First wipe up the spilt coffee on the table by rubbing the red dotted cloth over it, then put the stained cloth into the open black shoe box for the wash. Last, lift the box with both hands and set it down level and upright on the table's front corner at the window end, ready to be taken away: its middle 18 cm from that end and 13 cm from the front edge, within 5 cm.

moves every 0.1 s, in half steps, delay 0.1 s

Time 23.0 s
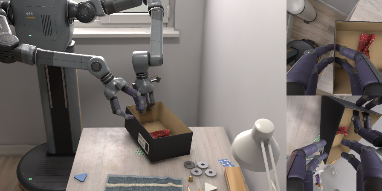C526 R491696615560578483569460560044t522468676i522531676m478531676r478469676e346633651 L504710649508599507541503409000t522509676i522492676m478492675r478508675e511584731

hold
hold
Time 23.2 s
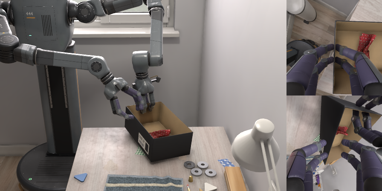C526 R491696615560578483569460560044t522468676i522531676m478531676r478469676e346633651 L504710649508599507541503409000t522509676i522492676m478492675r478508675e511584731

hold
R500518500t500504500i500495500m500495500r500505500
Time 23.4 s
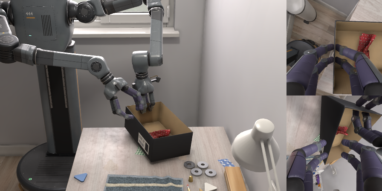C526 R491696615560578483569459560044t522468676i522531676m478531676r478469676e346633651 L504710649508599507541503409000t522509676i522492676m478492675r478508675e511584731

R500538500e505510506
R500548500t500504500
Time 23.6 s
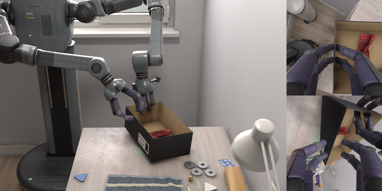C526 R491699615560578483569460560040t522470676i522529676m478529676r478471676e346633651 L504710649508599507541503409000t522509676i522492676m478492675r478508675e511584731

R498546499t500504500i500495500m500495500r500505500
R499544502t500504500i500495500m500495500r500505500
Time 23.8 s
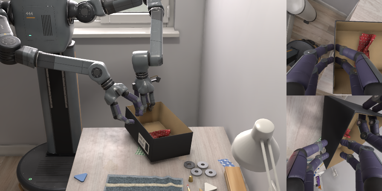C526 R491704615560578483569459560035t522472675i522527676m478527676r478473676e347635652 L504710649508599507541503409000t522509676i522492676m478492675r478508675e511584731

R500536500t500504500
R500520500t500504500i500495500m500495500r500505500
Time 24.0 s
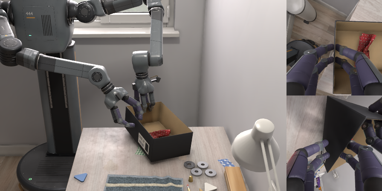C526 R491708615560578483569459560029t522475675i522523676m478523676r478477676e348637653 L504710649508599507541503409000t522509676i522492676m478492675r478508675e511584731

R499506502t500504500i500495500m500495500r500505500
Rt500504500
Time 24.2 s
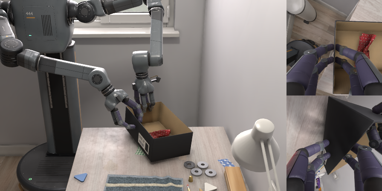C526 R491710615560578483569459560024t522477675i522521676m478521676r478479676e348638654 L504710649508599507541503409000t522509676i522492676m478492675r478508675e511584731

Rt500504500i500495500m500495500r500505500
Rt500504500i500495500m500495500r500505500
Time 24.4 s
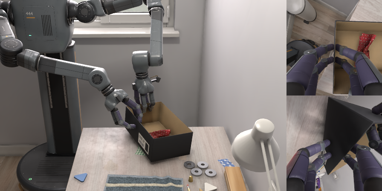C526 R491710615560578483569459560019t522480675i522518676m478518676r478481676e348638654 L504710649508599507541503409000t522509676i522492676m478492675r478508675e511584731

Rt500504500i500495500m500495500r500505500
Rt500504500i500495500m500495500r500500499
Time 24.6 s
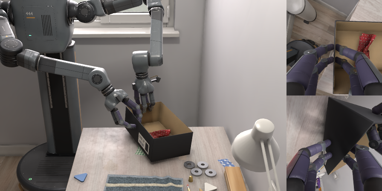C526 R491710615560578483569459560014t522482675i522516676m478516676r478484676e348638654 L504710649508599507541503409000t522509676i522492676m478492675r478508675e511584731

Rt500504501i500495500m500495500r500499500
Rt500504501i500495500m500495500
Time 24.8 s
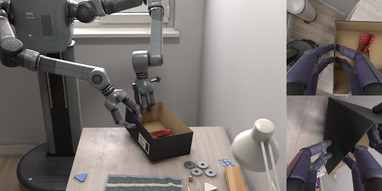C526 R491710615560578483569460560008t522485676i522512676m478512676r478484676e348638654 L504710649508599507541503409000t522509676i522492676m478492675r478508675e511584731

Rt500499500i500495500m500495500
R500500500i500495500m500495500
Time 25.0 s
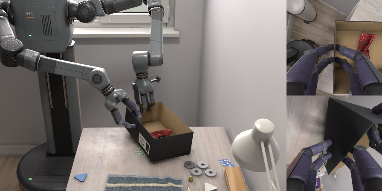C526 R491710615560578483569460560005t522486677i522510676m478510676r478483676e348638654 L504710649508599507541503409000t522508676i522492676m478492675r478508675e511584731

Rt500506498i500496498m500496498r500506498
Rt500511496i500493496m500493496r500511496
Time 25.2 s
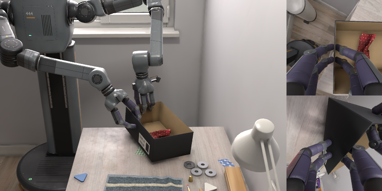C526 R491710615560578483569460560005t522484676i522508676m478508676r478483676e348638654 L504710649508599507541503409000t522508676i522492676m478492675r478508675e511584731

Rt500512497i500493496m500493496r500511496
Rt500510496i500490495m500490495r500510496
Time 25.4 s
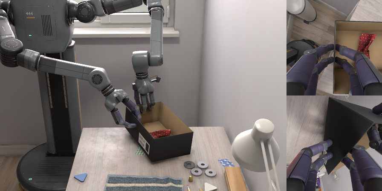C526 R491710615560578483569460560002t522487676i522508675m478508675r478487675e348638654 L504710649508599507541503409000t522508676i522492676m478492675r478508675e511584731

Rt500510496i500488494m500488494
Rt500510496i500487494m500487494r500510496
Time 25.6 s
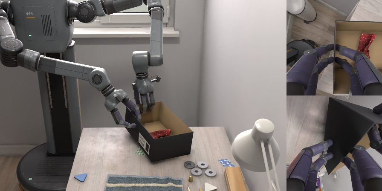C526 R491710615560578483569460560002t522488676i522508675m478508675r478487675e348638654 L504710649508599507541503409000t522508676i522492676m478492675r478508675e511584731

R499496502t500511495i500486493m500486493 L498498499
R494480501501502496500 L494480498500502497500
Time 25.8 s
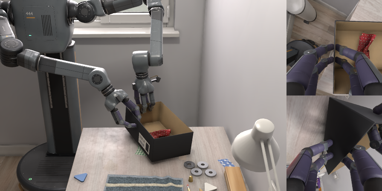C526 R491710615560578483570460560001t522488676i522508675m478508675r478487675e348638654 L504710649508599507541503409000t522508676i522492676m478492675r478508675e511584731

R487462501501502491500 L488458499500502493500
R474450502501504488500 L480446498500504490500
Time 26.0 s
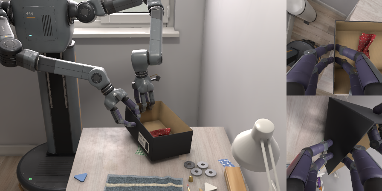C526 R490708615561577482569459559001t522488676i522508675m478508675r478487675e347638654 L504707649510599507541502409000t522508676i522492676m478492675r478508675e511583732

R464452502501506488500 L469446495500506490500
R447464502501510491500e430498475 L457460494500512493500
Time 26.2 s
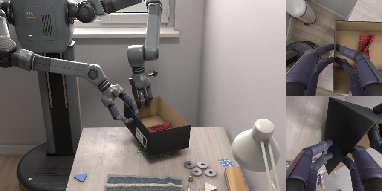C526 R487702615563575481569456558001t522488676i522508675m478508675r478487675e342638651 L501701649514599506540500408000t522509676i522492676m478492675r478508675e510580732

R432480503502514497500 L447478492501516498500
R420492502501518498500 L439492489500518500500
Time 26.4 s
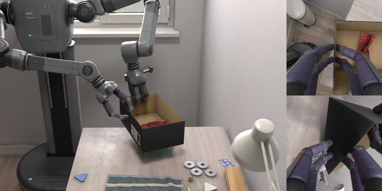C526 R480699615564574478571455555001t522488676i522508675m478508675r478487675e334637648 L496698648516598506535499406000t522508676i522492676m478492675r478508675e509578733

R416498502501518498500 L435498488500520500500
R413500502501518498500 L432500489500520500500
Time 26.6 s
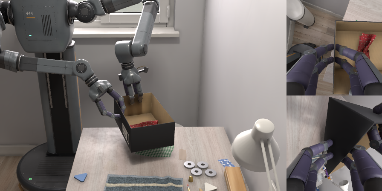C526 R471698615562574473574455549001t522488676i522508675m478508675r478487675e326638646 L490697647517598504528499404000t522509676i522492676m478492675r478508675e510580732

R413500502501518498500 L432500486500518500500
R416500502501518498500e426512501 L432500486500518500500
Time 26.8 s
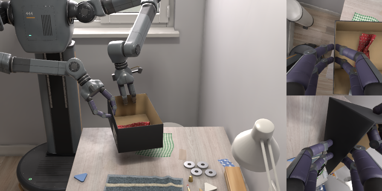C526 R459698615560573468578455543001t522488676i522508675m478508675r478487675e312642646 L480697645517598503520500402000t522508676i522492676m478492675r478508675e512586729

R418502501501518498500 L434500485499518502500
R418502501501518498500 L436502484499518502500
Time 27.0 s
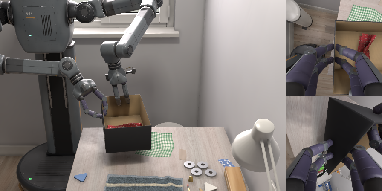C526 R453698614558573465580455539001t522488676i522508675m478508675r478487675e308642646 L475697644518598502515500401000t522508676i522492676m478492675r478508675e512589727

R421502501502518501500 L436502484500518500500
R436514501502514501500 L446514486500516500500
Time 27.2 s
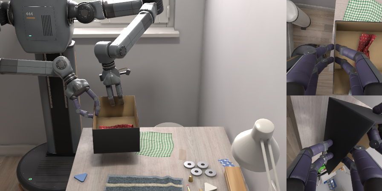C526 R441698614555573460583455532001t522488676i522508675m478508675r478487675e298644648 L466697642517598501506499400000t522508676i522492676m478492675r478508675e514601724

R456530500501510498500 L464530489500510500500
R477542501 L482542494500506500500
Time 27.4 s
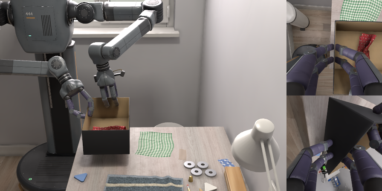C526 R437700614553573458584455529001t522488676i522508675m478508675r478487675e295645649 L463699641518598500503499400000t522508676i522492676m478492675r478508675e514606723

R494542501 L494542498
R502528501e502506504 L500526500
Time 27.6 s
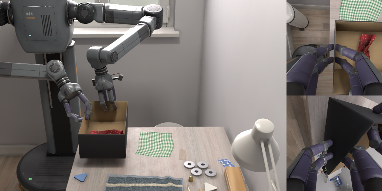C526 R435705614553573458585455528001t522488676i522508675m478508675r478487675e293647650 L462704640518598500501500400000t522508676i522492676m478492675r478508675e514613721

L500510500
hold
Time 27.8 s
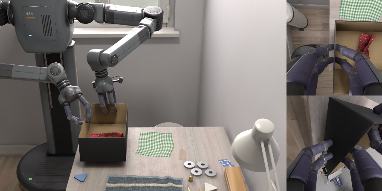C526 R435707614553573457585455528001t522488676i522508675m478508675r478487675e293648651 L462706640518598500501499400000t522508676i522492676m478492675r478508675e514615721

hold
R500514500 L498514499
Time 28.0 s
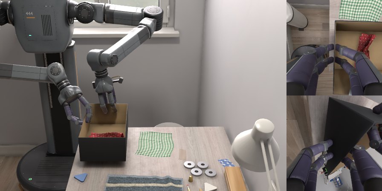C526 R435707614553573457585455528001t522488676i522508675m478508675r478487675e293648651 L462706640518598500501499400000t522508676i522492676m478492675r478508675e514615721

R500528500 L498528499
R500530503 L500530500502500501500
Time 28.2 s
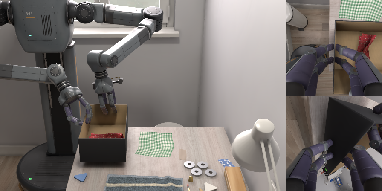C526 R435709614553573458585455528001t522488676i522508675m478508675r478487675e293649651 L461708640518598500501500400000t522508676i522492676m478492675r478508675e514616721

R502522501501500498500 L500522500
R500518500 L497518500
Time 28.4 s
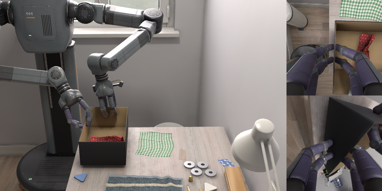C526 R435713614553574458585455527001t522488676i522508675m478508675r478487675e294651652 L462711640517599501501500400000t522508676i522492676m478492675r478508675e514619721

R499516502 L497516500
L500510500
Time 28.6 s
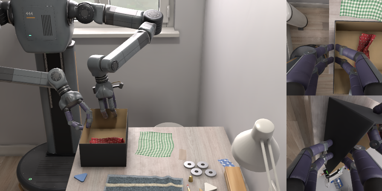C526 R435714614553574458585455527001t522488676i522508675m478508675r478487675e294651652 L461713640517599500501500400000t522508676i522492676m478492675r478508675e514620721

L500504500
hold
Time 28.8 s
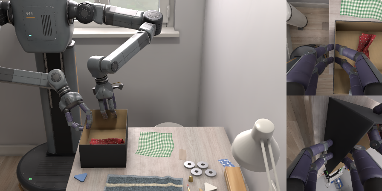C526 R435715614553574458585455527001t522488676i522508675m478508675r478487675e294652653 L461714640517598500501500400000t522508675i522492676m478492675r478508675e513621721

R502500501
L500500500
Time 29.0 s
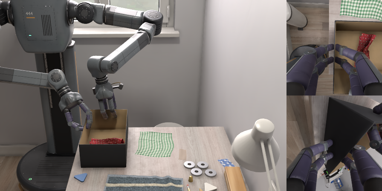C526 R435715614553574458585455527001t522488676i522508675m478508675r478487675e294652653 L461714640517598500501500400000t522508675i522492676m478492675r478508675e513621721

hold
hold
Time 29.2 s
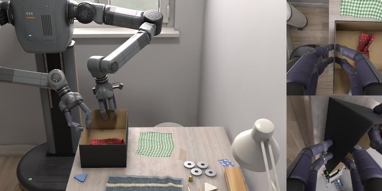C526 R435715614553574458585455527001t522488676i522508675m478508675r478487675e294652653 L461714640518598500501500400000t522508675i522492676m478492675r478508675e513621721

hold
hold
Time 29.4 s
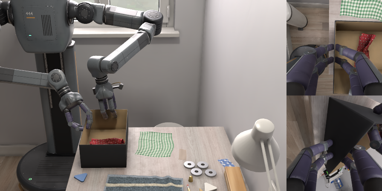C526 R435715614553574458585455527001t522488676i522508675m478508675r478487675e294652653 L462714640518598500501500400000t522508675i522492676m478492675r478508675e513621721

hold
hold
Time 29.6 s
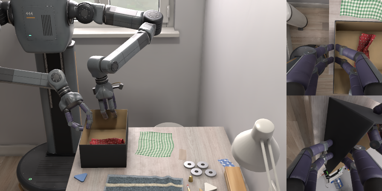C526 R435715614553574458585455527001t522488676i522508675m478508675r478487675e294652653 L462714640518598500501500400000t522508675i522492676m478492675r478508675e513621721

hold
Rt500510497r500509497 Lt500485493i500523488m500518491r500481490
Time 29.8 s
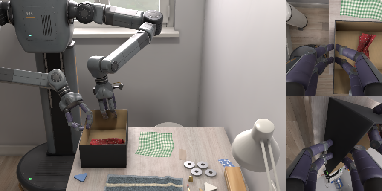C526 R435715614553574458585455527001t522488676i522508675m478508675r478487675e294652653 L462714640518598500501500400000t522508675i522492676m478492675r478508675e513621721

Rt500505498i500493497m500493497r500504498 L500500500500500500500t500493497i500512495m500509496r500490496
Rt500499500i500501500m500501500r500499500 Lt500501500i500500501m500500501r500500501
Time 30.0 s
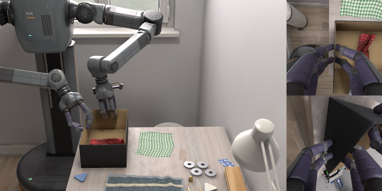C526 R435715614553574458585455527001t522488676i522508675m478508675r478487675e294652653 L462714640518598500501500400000t522508676i522492676m478492675r478508675e513621721

Rt500498500i500502500m500502500r500498500 Lt500502500i500498500m500498500r500502500
Rt500497500i500503500m500503500r500497500 Lt500503500i500497500m500497500r500503500
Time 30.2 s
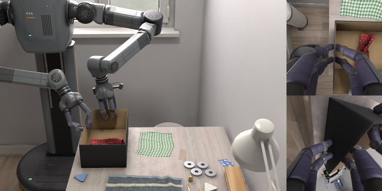C526 R435715614553574458585454527004t522486676i522509675m478509675r478486675e294652653 L462713640518598500501500400001t522510676i522491677m478490676r478510676e513621721

Rt500497500i500504500m500504500r500497500 Lt500503499i500497499m500497499r500503499
Rt500497500r500497500 Lt500507500i500491499m500492500r500508500
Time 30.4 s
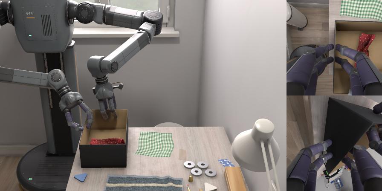C526 R435715614553573458585454527007t522484676i522510675m478510675r478485675e294652653 L462714640518598500501500400003t522511676i522489677m478489675r478511676e513621721

Ri500503500m500504500r500499500 Lm500494500r500506500
Ri500505500m500505500 Li500494500m500495501
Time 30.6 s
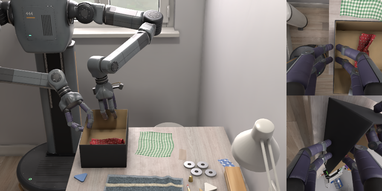C526 R435715614553573458584454527011t522483676i522513675m478513675r478483675e294652653 L462714640517598500501500400010t522515676i522486676m478486675r478515676e513621721

Rr500500501 Lr500502500
Lt500501500m500498500
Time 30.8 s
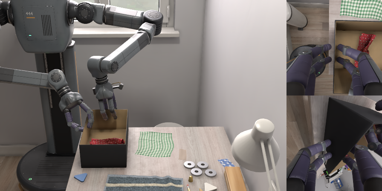C526 R435715614553573458584454527014t522482676i522515675m478515675r478483675e294652653 L462714640517598500501500400017t522518676i522482676m478483676r478517676e513621721

R500488500t500492500i500510501m500510501r500491501 L500486500t500509500i500491500m500490500r500510500
R500468500t500483500i500518501m500518501r500483501 L500464500t500517500i500483500m500482500r500518500
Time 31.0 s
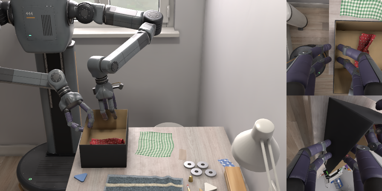C526 R435715614553573458585454527016t522482676i522517675m478517675r478482676e294652653 L462713640517598500501500400018t522518676i522482676m478482676r478518676e513621721

R498452499t500482500i500519500m500519500r500481500 L498446499t500518500i500482500m500482500r500519500
R497446500i500514500m500514500 L497438500m500487500
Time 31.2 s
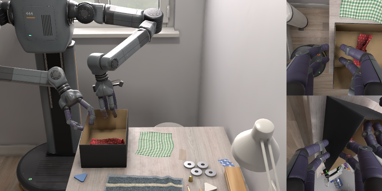C526 R435711614554573458584454527037t522471676i522527676m478527676r478473676e293651652 L462709640518598500501500400039t522529676i522472676m478472676r478528676e514619721

R494446501 L510436500r500506500
R488448499 L524436500
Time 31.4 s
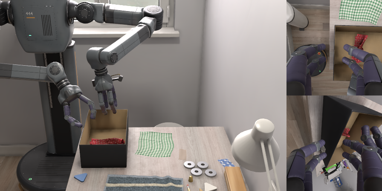C526 R435705614554573458584454527053t522463676i522536676m478536676r478464676e293649651 L462702640518598500501500400054t522537676i522464676m478464676r478537676e514615721

R471448499e469468492 L542434500
R450450501 L558432502
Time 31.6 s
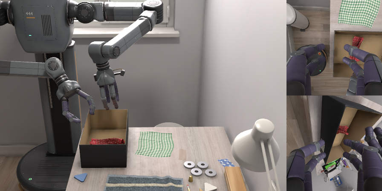C526 R433699614554573458584454527055t522463676i522537676m478537676r478463676e291646650 L465695640518598500501500400056t522537676i522463676m478463676r478537676e514607723

R434454500 L556440500
R431456500 L543454501
